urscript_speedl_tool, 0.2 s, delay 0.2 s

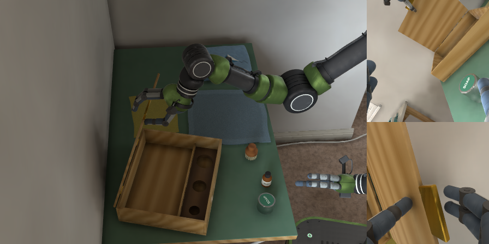R -130 999 920, -86 51 -2, -50 -82 27, 40, tips 0 -29 145, 12 29 147, -12 29 147. L 353 1193 811, -100 -4 4, -2 86 51, 126, tips 0 75 145, 12 -74 147, -12 -74 147. Base. Camera 1349, -1 75 66, 100 1 0

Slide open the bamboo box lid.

speedl(in_tool([0.002, 0.054, 0.064, 0.19, -0.03, 0.05]), a=5) # right
rq_move(171) # right
set_thumb([0.000, 0.000, 0.000]) # right
set_index([0.000, 0.000, 0.000]) # right
set_middle([0.000, 0.000, 0.000]) # right
speedl(in_tool([0.000, 0.000, 0.000, 0.00, 0.00, 0.00]), a=5) # left
rq_move(0) # left
set_thumb([0.000, 0.000, 0.000]) # left
set_index([0.000, 0.000, 0.000]) # left
set_middle([0.000, 0.000, 0.000]) # left
set_base([0.000, 0.000, 0.00])
